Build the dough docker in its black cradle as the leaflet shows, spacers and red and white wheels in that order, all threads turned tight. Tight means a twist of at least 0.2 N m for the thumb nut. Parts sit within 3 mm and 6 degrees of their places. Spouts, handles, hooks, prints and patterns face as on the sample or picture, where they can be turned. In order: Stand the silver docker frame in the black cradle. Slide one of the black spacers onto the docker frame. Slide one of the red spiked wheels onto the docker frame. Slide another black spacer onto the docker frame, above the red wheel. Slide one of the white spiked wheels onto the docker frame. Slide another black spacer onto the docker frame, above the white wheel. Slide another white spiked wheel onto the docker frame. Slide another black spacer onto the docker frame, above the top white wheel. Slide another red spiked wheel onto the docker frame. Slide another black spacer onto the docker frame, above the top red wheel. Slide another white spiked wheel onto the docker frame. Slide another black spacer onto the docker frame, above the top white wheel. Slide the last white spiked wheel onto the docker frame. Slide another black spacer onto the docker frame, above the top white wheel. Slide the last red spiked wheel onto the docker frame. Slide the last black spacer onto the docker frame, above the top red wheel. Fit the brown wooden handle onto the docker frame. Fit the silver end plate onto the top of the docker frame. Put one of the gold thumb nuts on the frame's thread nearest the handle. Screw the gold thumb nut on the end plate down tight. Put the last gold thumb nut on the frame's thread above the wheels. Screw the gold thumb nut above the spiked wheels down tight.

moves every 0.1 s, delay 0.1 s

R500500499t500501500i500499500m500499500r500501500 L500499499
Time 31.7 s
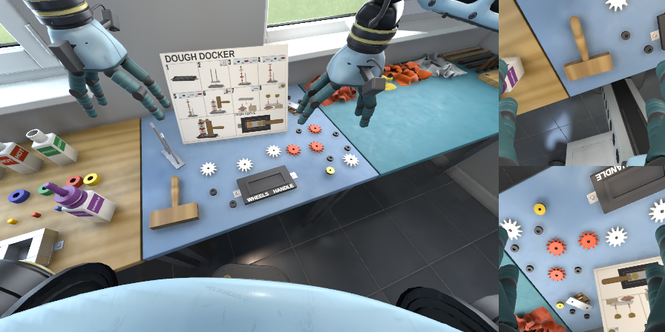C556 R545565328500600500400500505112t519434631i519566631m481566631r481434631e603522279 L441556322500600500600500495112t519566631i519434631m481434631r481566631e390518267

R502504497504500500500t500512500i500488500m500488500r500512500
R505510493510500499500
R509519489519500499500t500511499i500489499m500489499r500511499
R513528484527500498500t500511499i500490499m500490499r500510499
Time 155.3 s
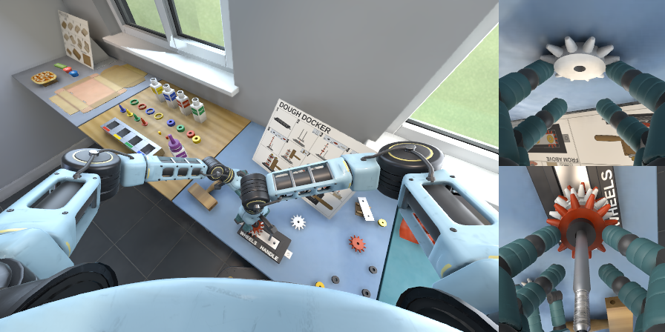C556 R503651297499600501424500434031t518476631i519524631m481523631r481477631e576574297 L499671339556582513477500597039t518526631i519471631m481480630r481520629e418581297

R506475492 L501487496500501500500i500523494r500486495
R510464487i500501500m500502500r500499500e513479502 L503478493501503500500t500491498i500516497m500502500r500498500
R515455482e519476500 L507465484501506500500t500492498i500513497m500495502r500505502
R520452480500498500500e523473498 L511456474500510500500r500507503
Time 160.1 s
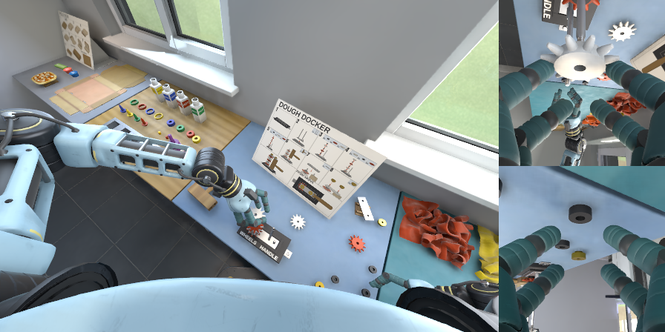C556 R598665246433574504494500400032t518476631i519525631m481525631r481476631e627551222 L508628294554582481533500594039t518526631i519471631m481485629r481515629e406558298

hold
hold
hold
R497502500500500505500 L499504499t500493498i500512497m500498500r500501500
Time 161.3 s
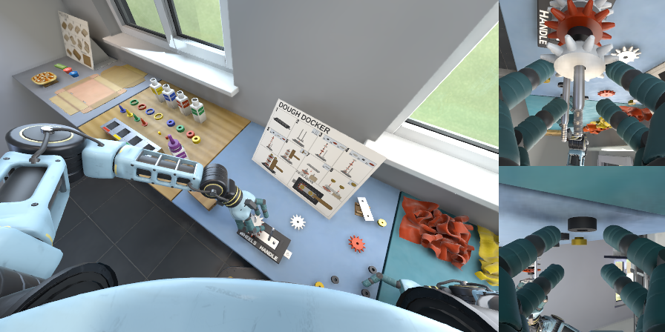C556 R594671246414552505494500400032t518476631i519524631m481525631r481476631e627568237 L508645293554582481533500594039t518526631i519471631m481479630r481521630e409567298

R499501499500500500500t500505500i500496500r500504500
R499501500t500505500i500496500m500496500r500504500
Ri500496500r500504500
Ri500495500m500496500r500504500
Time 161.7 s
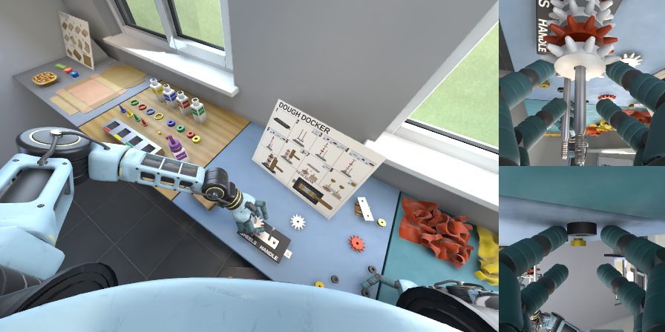C556 R594671247414551505494500400023t518483631i519522631m481520631r481481631e627568238 L508647294554582481533500594039t518526631i519471631m481479630r481521630e410568299

Rm500496500 L499500499m500499500
Ri500495500 Li500506499
Ri500499500m500501500
Rt500503499i500495498m500498499r500503499
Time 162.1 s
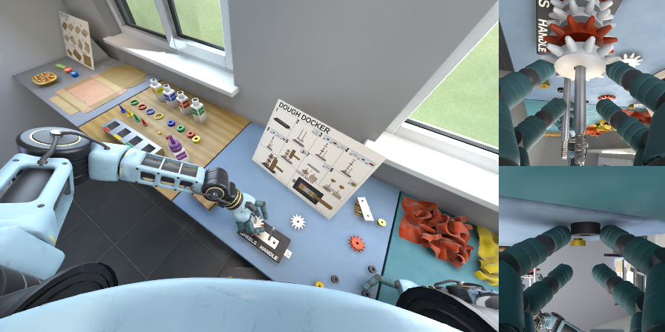C556 R594671247414551505494500400021t518484631i519522631m481516631r481484631e627568238 L508647294554582481533500594039t518526631i519471631m481479630r481521630e410568299

Lt500497500r500501501
Lt501499500i500504499m500497500r500504501
Ri500495499 Lt501504500i500499500m500492501r500509501
Lt500507500i500496500m500489501r500511501
Lt500507500i500495500r500509501
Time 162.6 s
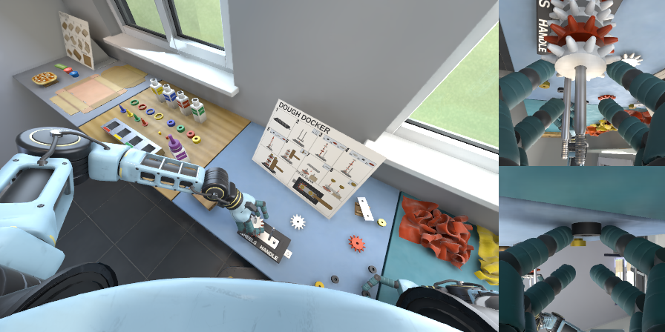C556 R594671247414551505494500400019t518486630i519522631m481515630r481487630e627568238 L508647294554582481533500594041t519528631i519471631m481474631r481526631e410568299

Li500495500m500494500r500506500
Lt500502500i500495500
L499499499i500498500
hold
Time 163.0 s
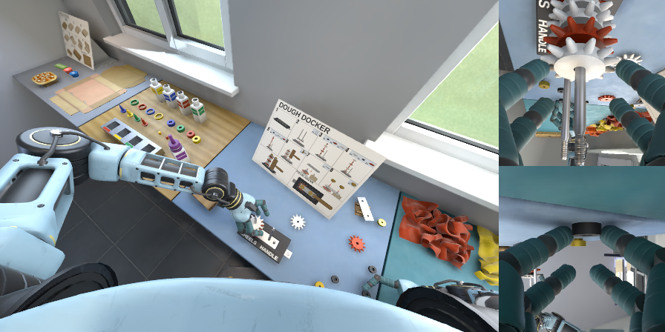C556 R594671247414551505494500400019t518486630i519522631m481515630r481487630e627568238 L508647294554582481533500594052t519534631i519466631m481467631r481533631e410568299

Li500501500
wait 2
R499498500 L498495500
R498494501 L495490501
R494486503500498500500 L488483504
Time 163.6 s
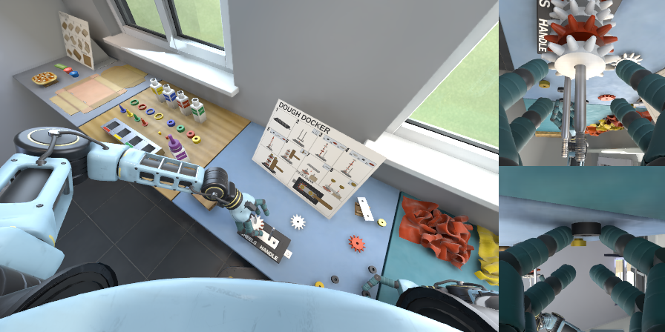C556 R594671247414551505494500400019t518486630i519521631m481515630r481487630e627568237 L507646294554582481533500594052t519534631i519466631m481466631r481534631e409567298

R488477507500495500500i500497500 L479477507t500495500i500505500m500505500r500495500
R476469515500490500500 L470477514501501500500
R463464524500485500500 L464482522501503502500t500495500i500505500m500505500r500495500
R451462533500479500500 L463494534502507504500t500495500i500505500m500505500r500495500
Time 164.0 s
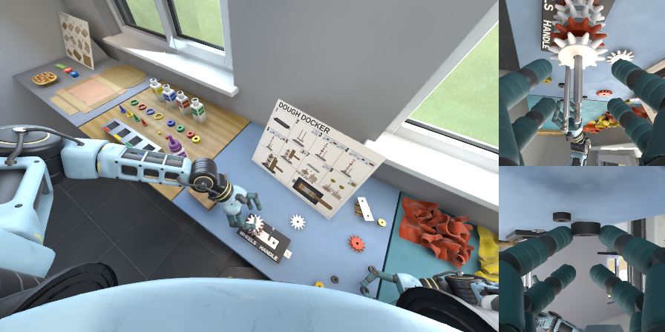C556 R586662251414551496504499400019t518486631i519521631m481514630r481487630e628560233 L498638298553583481534499594043t519530631i519470631m481470631r481530631e400562294

R443462539501475500500 L465506544502510506500t500497499i500504499
R439462543501473500500 L467518553503513508500t500497499i500504499m500504499r500496499
R437462543500472500500 L469524557504514509500t500498500m500502500r500498500
R437462543500472500500 L474523550505512508500i500503500m500503500r500498500
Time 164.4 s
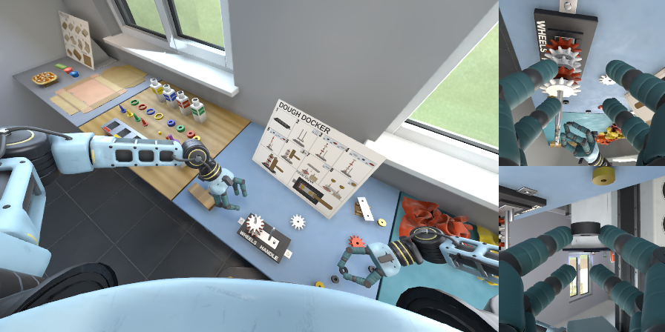C556 R566648265420552470535500406019t518486631i519521631m481514630r481487630e628560237 L486643316543587477547500588035t519526630i519474630m481474631r481526631e402563294

R436462542500472500500 L480518539504509507500r500498500
R435463541500472501500 L487511523503506504500t500501500i500499500m500499500r500500501
R433464540500472501500e470519578 Lt500501500r500501500
R431466538500472500500 Le502497502
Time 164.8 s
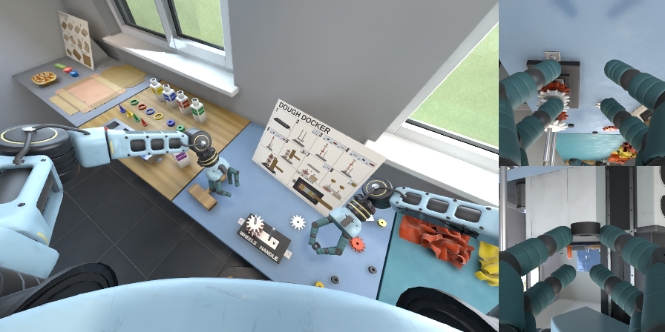C556 R543635279435551444565500424019t518486631i519521631m481514630r481487630e622568259 L480648325536590476555501584034t519526631i519475630m481475631r481525631e406565297

R429469536501472500500 Li500499501
R425475531500471500500
R423481526500472501500
R432487518501476501500
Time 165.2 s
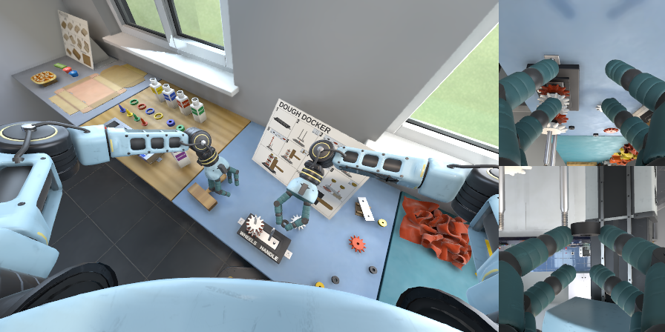C556 R519626290459551425588499452019t518486631i519521631m481514630r481487630e598572287 L481648325536590476555500584036t519526631i519474631m481474631r481526631e406563297

R446492511501482501500
R467496504501489500500
hold
hold
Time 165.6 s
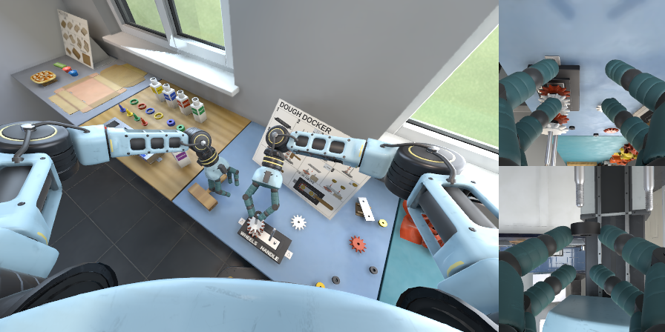C556 R505624293473552419595499468019t518486631i519521631m481514630r481487630e581573296 L481648325536590477555500584036t519526631i519474631m481474631r481526631e407563297

hold
hold
hold
hold
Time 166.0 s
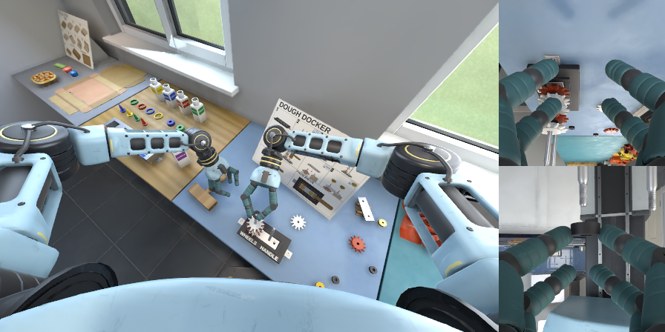C556 R505624293472552419595500467019t518486631i519521631m481514630r481487630e581573296 L481648325536590477555500584036t519526631i519474631m481474631r481526631e406563297

R501500499
R502500499 L502499499
hold
R502500498
L500500499
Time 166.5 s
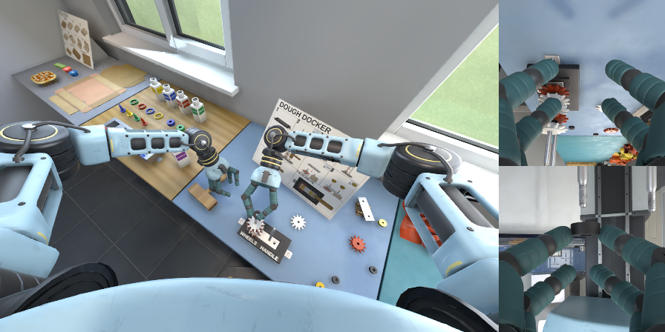C556 R505624293472552419595500467019t518486631i519521631m481514630r481487630e581573296 L481647325536590477555500584036t519526631i519474631m481474631r481526631e407563297

hold
hold
R499503500
R498506500
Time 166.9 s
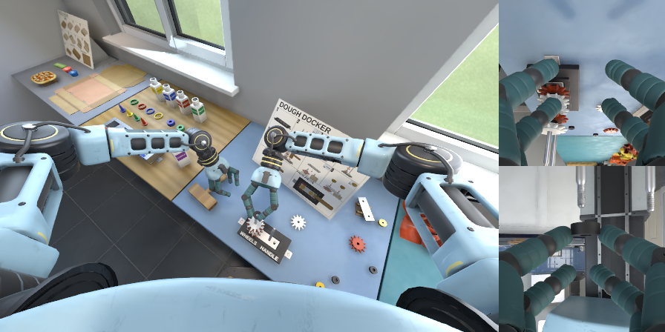C556 R505624293472552419594500467019t518486631i519521631m481514630r481487630e581573296 L481648325536590477555500584036t519526631i519474631m481474631r481526631e407563297

R499508500
R499508499
R500508499
R500507499
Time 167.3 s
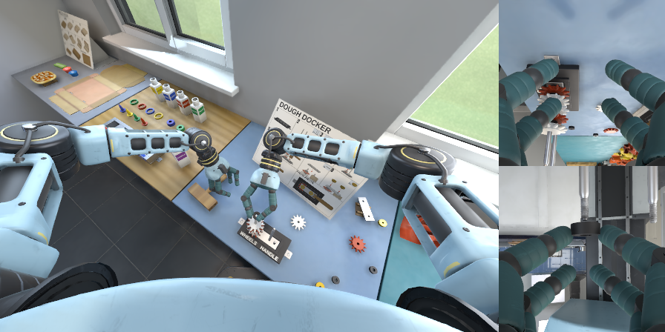C556 R505627293472552419595500467019t518486631i519521631m481514630r481487630e580575295 L481648325536590477555500584036t519526631i519474631m481474631r481526631e407563297

hold
R501502499
hold
hold
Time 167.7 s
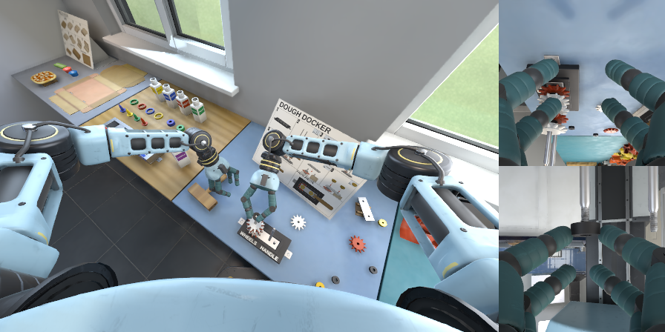C556 R505629293472552419595500467019t518486631i519521631m481514630r481487630e579575295 L481648325536590477555500584036t519526631i519474631m481474631r481526631e407563297

hold
R500503499
R500508499
R500517498
R500525498
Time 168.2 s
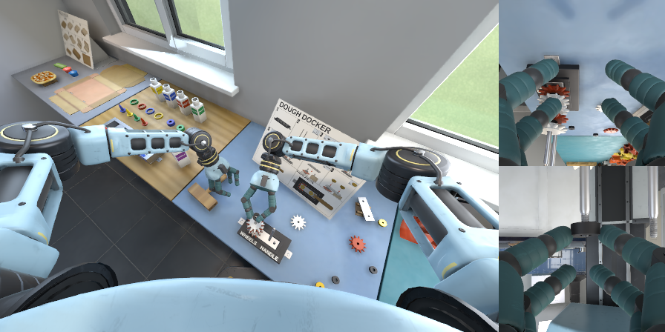C556 R505631293472552419594500467019t518486631i519521631m481514630r481487630e578576295 L481648325536590477555500584036t519526631i519474631m481474631r481526631e407563297

R501530498
R501531499
R501525499
R500517499
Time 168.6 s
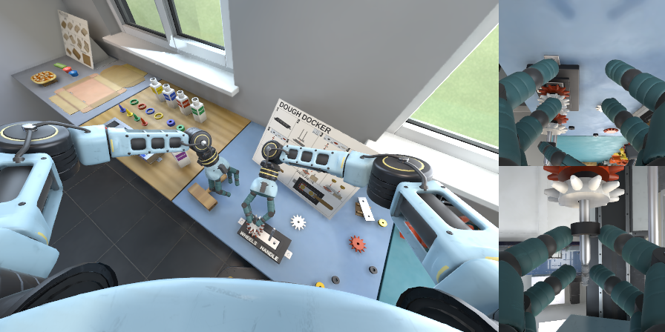C556 R505642293472551419595500467019t518486631i519521631m481514630r481487630e575581294 L481648325536590477555500584036t519526631i519474631m481474631r481526631e407563297

R500509499
Rt500501500
Rt500501500i500499500
Rt500499500i500501500m500501500r500499500
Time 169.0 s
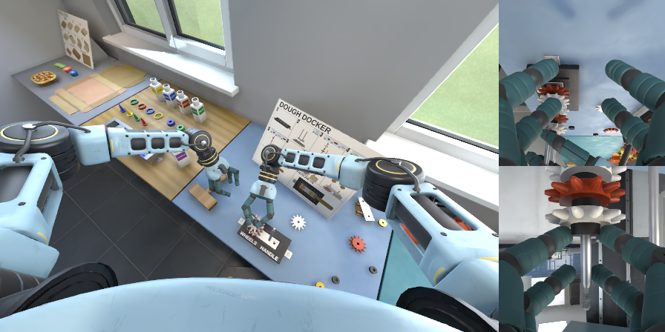C556 R504644293472552419595500467019t518485631i519521631m481514630r481487630e574582294 L481648325536590477555500584036t519526631i519474631m481474631r481526631e407563297

Rt500497500i500504500m500504500r500496500
Rt500495500i500505500m500506500r500494500
Rt500492500i500506500m500506501r500492501
Ri500504500m500505501r500493501
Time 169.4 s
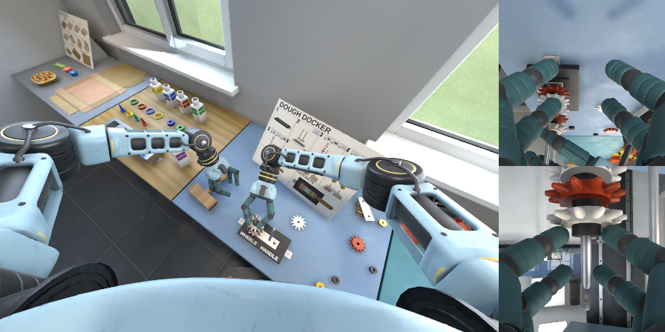C556 R504644293472552419595500467029t518480631i519525631m481519630r481482630e574582294 L481648325536590477555500584036t519526631i519474631m481474631r481526631e407563297

Ri500500499m500504501
Ri500497500
hold
Rr500499500
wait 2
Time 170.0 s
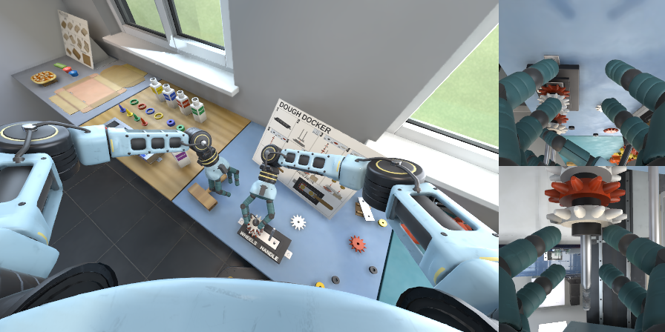C556 R504644293472552419595500467031t518476631i519524631m481523631r481477631e574582294 L481648325536590477555500584036t519526631i519474631m481474631r481526631e407563297

R502494501
R503488505
R506480513
R510475521500501501500m500501500r500499500e501484506 L503500498t500506500i500494499m500494500r500506500
R521476522501505500500 L514501496500498500500t500511500i500489499m500489500r500512500
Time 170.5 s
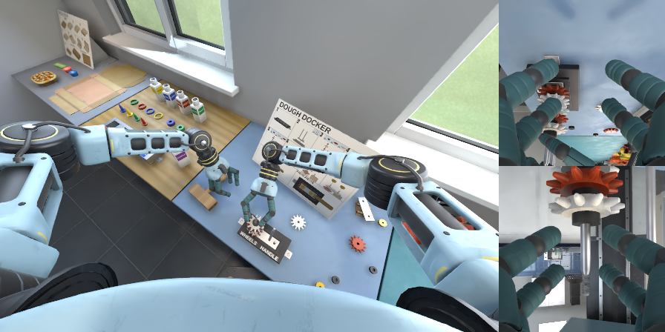C556 R506639296472552419594500467031t518476631i519524631m481523631r481477631e575579295 L481648325536590477555500584036t519526631i519474631m481474631r481526631e407563297

R533483516501511499500 L530504493500496499500i500490500
R549496500502520499500 L551507489499494498500t500506500r500507500
R561507484504528498500 L568509485498493496500
R570516471504533497500 L578511482498491496500
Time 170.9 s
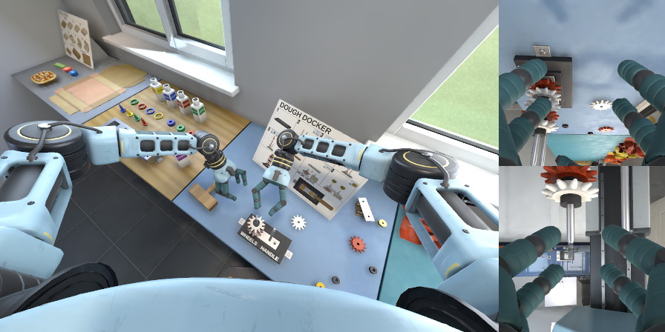C556 R518636301460554426588500452031t518476631i519524631m481524631r481476631e595575289 L493650323538590477551500586056t519537631i519464631m481464631r481536631e416566300

R573520464504536496500 L580513480498490495500
R573522461504538496500 L578515476499490495500
R572522461503538495500 L574517472499489494500
R572522461502538495500 L570521466499488494500
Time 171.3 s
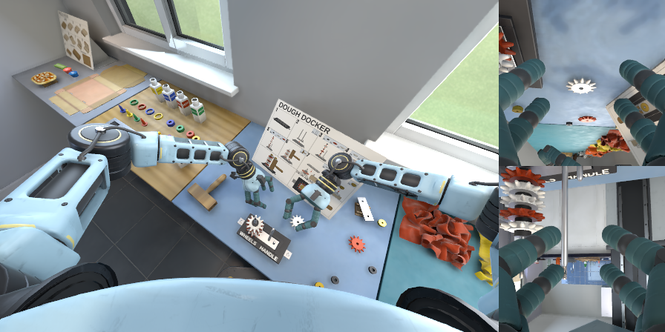C556 R542643290435560453559501419031t518476631i519524631m481524631r481476631e620569260 L520655317545587479541501591057t519537631i519463631m481463631r481537631e433573304

R572523462502538494500 L565523463498488493500
R573523463501538493500 L553521466499489494500e542515493
R573524463500538493500 L539516472499491495500e532510493
R572523463500538493500 L522510482e519506495
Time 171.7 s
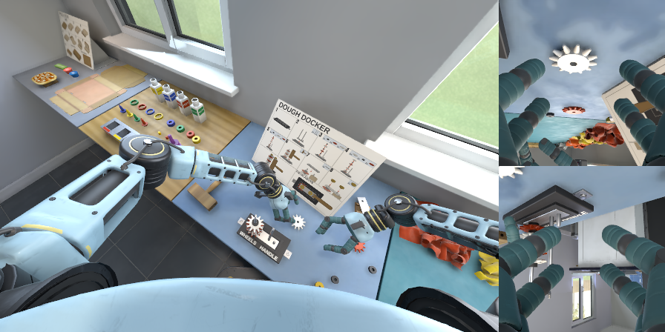C556 R567651279425565488516500401031t518476631i519524631m481524631r481476631e628558235 L542663306553583484528500596057t519537631i519463631m481463631r481537631e448579303

R572523463499538493500 L508505491500497498500e509503498
R573523464498538493500 L501501497
R571523465498537493500e497492476
R561520471498531494500e498497485
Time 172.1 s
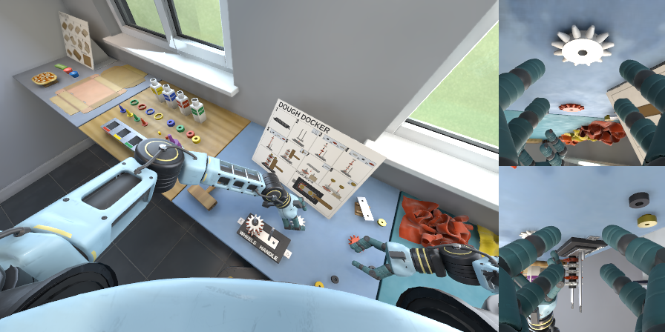C556 R593659268432570521470499405031t518476631i519524631m481524631r481476631e627550223 L546664303555582486525500597057t519537631i519463631m481463631r481537631e450579303

R546515477498524495500e499501493
R527509486499514497500
R512504494
R503500499500502499500
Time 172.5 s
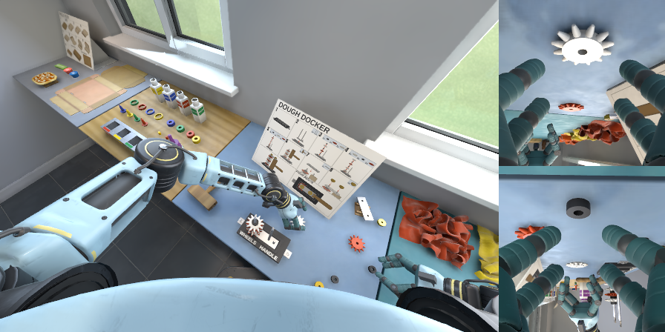C556 R609665261444574537445500416031t518476631i519524631m481524631r481476631e627551222 L546664303555582486525500597057t519537631i519463631m481463631r481537631e450579303

R499499500
hold
hold
hold
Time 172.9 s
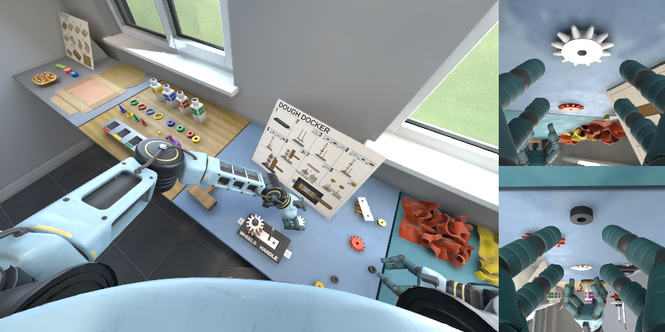C556 R609665261444574537445500417031t518476631i519524631m481524631r481476631e627551221 L546664303555582486525500597057t519537631i519463631m481463631r481537631e450579302

R498499500
R497498500
hold
R498499499
hold
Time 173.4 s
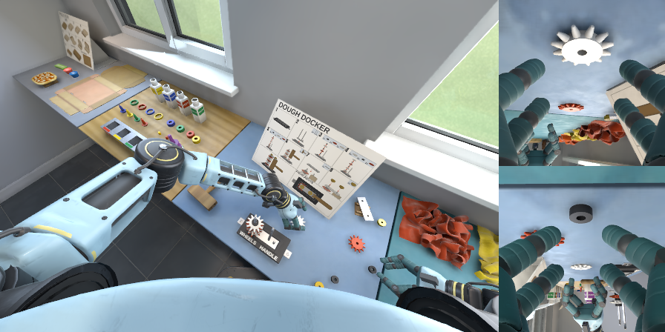C556 R609665261444574537445500417031t518476631i519524631m481524631r481476631e627551221 L546664303555582486525500597057t519537631i519463631m481463631r481537631e450579302

hold
hold
L502503498
L506506497
L509510497
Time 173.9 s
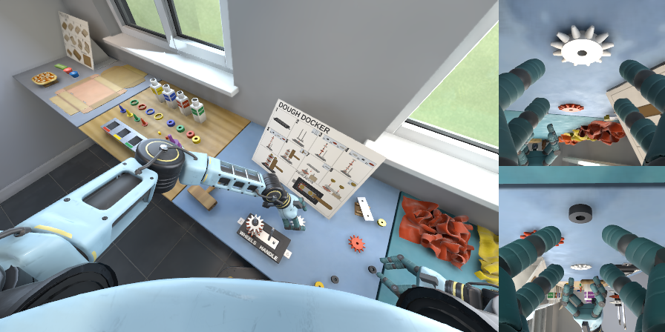C556 R609665261444574537445500417031t518476631i519524631m481524631r481476631e627551221 L547665303555582486525500597057t519537631i519463631m481463631r481537631e451580302

L511513496
L508514497
L506512497
L502509498
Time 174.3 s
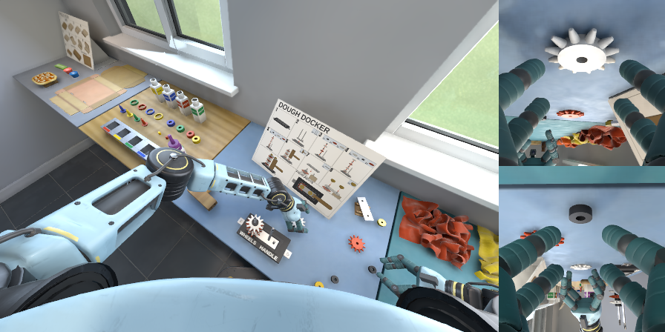C556 R609665261444574537445500417031t518476631i519524631m481524631r481476631e627551221 L550670302555582486525500597057t519537631i519463631m481463631r481537631e455584299

L501507499t500494500i500506500m500506500r500494500
Lt500488500i500512500m500512500r500488500
Lt500488500i500512500m500512500r500488500
Lt500497500i500505500m500504500r500496500
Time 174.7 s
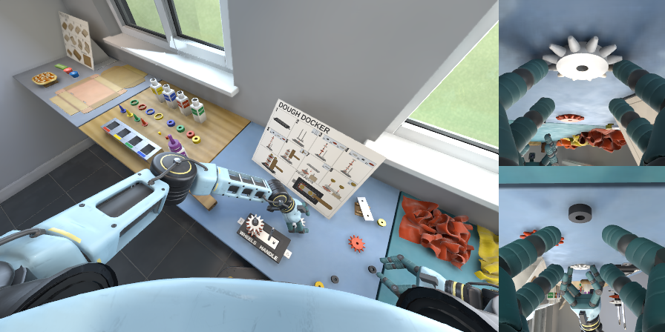C556 R609665261444574537445500417031t518476631i519524631m481524631r481476631e627551222 L551672302555582486525500597043t518528631i519468632m481472631r481528631e456586298

L499501500t500492498i500516497m500513497r500487497
Lt500485496i500525493m500521494r500479494
L499501500501501499500t500484495i500527491m500522492r500478492
Li500526492m500514495r500486495
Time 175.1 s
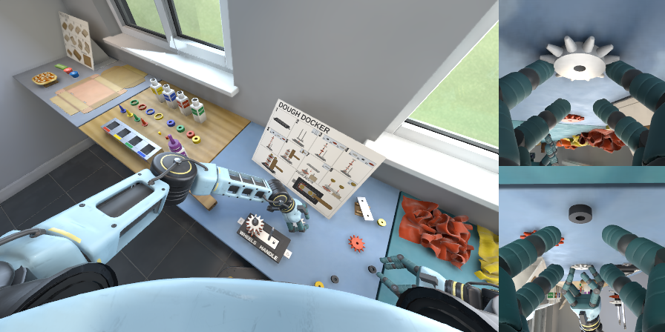C556 R609665261444574537445500417031t518476631i519524631m481524631r481476631e627551222 L551672302555582486525500597039t518526631i519471631m481490626r481510626e456586298

Lm500506498r500494498
Lm500502500r500498500
Li500525492m500501500r500499500
hold
Lt500486496i500523493m500499500r500501500
L499499500t500487496
L498496500
L497488500
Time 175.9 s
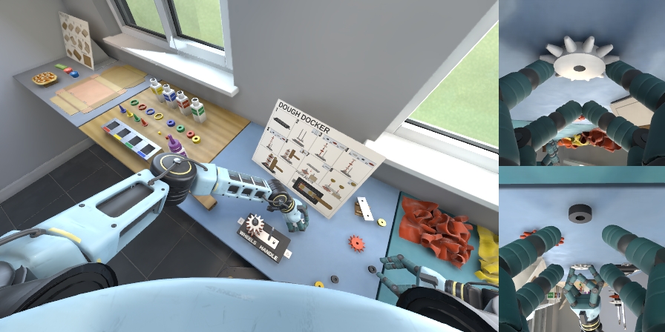C556 R609665261444574537445500417031t518476631i519524631m481524631r481476631e627551221 L551672302556582485525500597039t518526631i519471631m481492626r481508626e456586298

L494478500t500490498i500518496m500496502r500504502
L485466500500501500500t500493499i500513497m500491503r500509503
L475456500500502500500i500514497m500493503r500507503
L464449501500503500500t500490498i500516496m500498501r500502501
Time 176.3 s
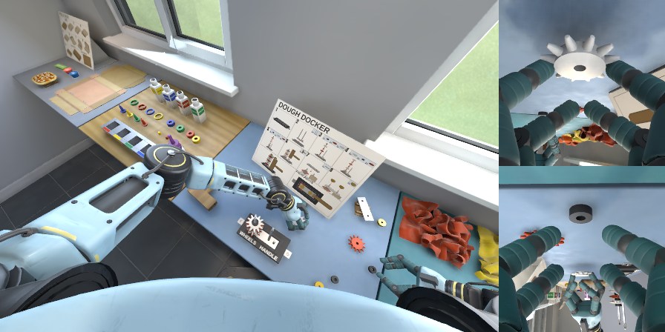C556 R609665261444574537445500417031t518476631i519524631m481524631r481476631e627551221 L548663302556582486526499597039t518526631i519471631m481487628r481513628e450578303

L456444502500504500500t500489497i500519495m500504498r500496498
L451442501499504500500t500487496i500521494m500506497r500494497
L449442499499504500500t500486496i500523493m500507497r500493497
L447445495t500484495i500526492m500507497r500493497
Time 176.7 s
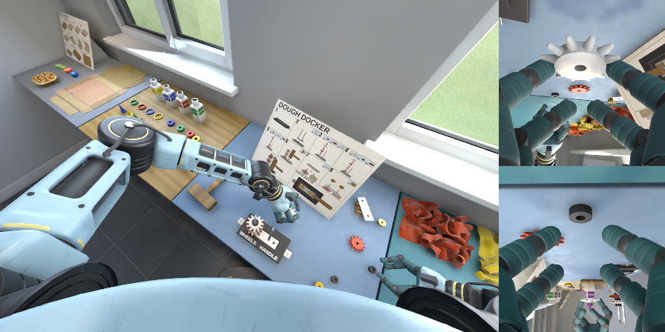C556 R609665261444574537445500417031t518476631i519524631m481524631r481476631e627551221 L533644303555582484529499596039t518526631i519471631m481490626r481511626e431563307

L447449492499503500500e445466490
L453458490499503500500i500525492m500502499r500498499e451473486
L463469490t500485496m500501500r500499500
L477482493t500486496i500524493m500500501r500500501
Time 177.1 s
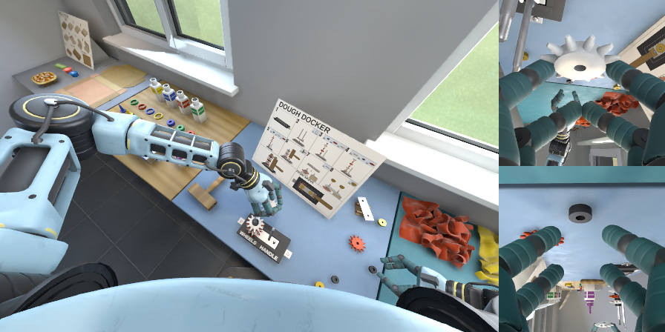C556 R609664261444574537445500417031t518476631i519524631m481524631r481476631e627550221 L516627301555582483531499595039t518526631i519471631m481493625r481507625e414553302

hold
Li500522493m500499500r500501500
Lt500491498i500516496m500494502r500506502
Lt500495499i500510498m500489503r500511503
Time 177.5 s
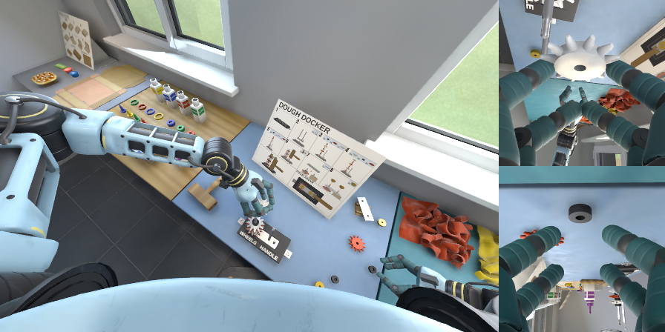C556 R609665261444574537445500417031t518476631i519524631m481524631r481476631e627551221 L512625300554582482532500595039t518526631i519471631m481492626r481508626e411552301

hold
Lt500494499i500512498m500495502r500505502
L498499499t500493498i500512497m500499500r500501500
L497499499m500501500r500499500
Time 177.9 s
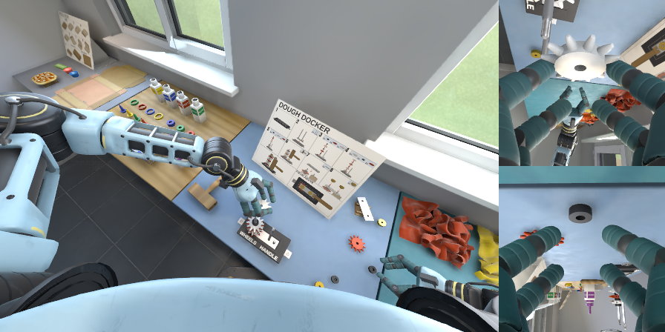C556 R609665261444574537445500417031t518476631i519524631m481524631r481476631e627551221 L512625300554582481532500595039t518527631i519471631m481483629r481517629e411552301

hold
L498500499
hold
hold
L497500496
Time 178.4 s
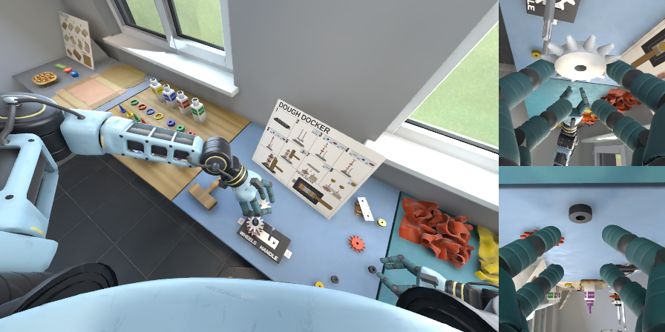C556 R609665261444574537445500417031t518476631i519524631m481524631r481476631e627551221 L511625300554582481532500595039t518527631i519471631m481484629r481516629e410552301

L495501493
L492503488
L490504484
L490503485
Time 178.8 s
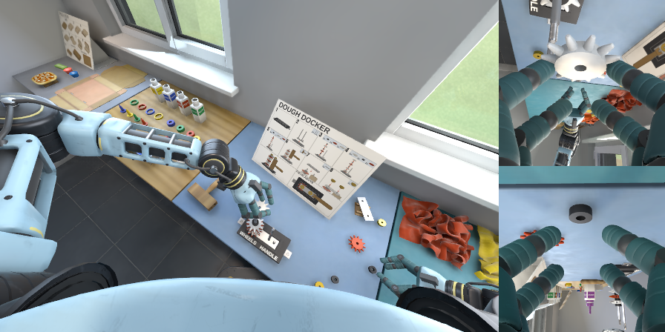C556 R609665261444574537445500417031t518476631i519524631m481524631r481476631e627551221 L510625297554582481532500595039t518527631i519471631m481484629r481516629e408552300

L491503488
L494504492
L497506496
L499507498
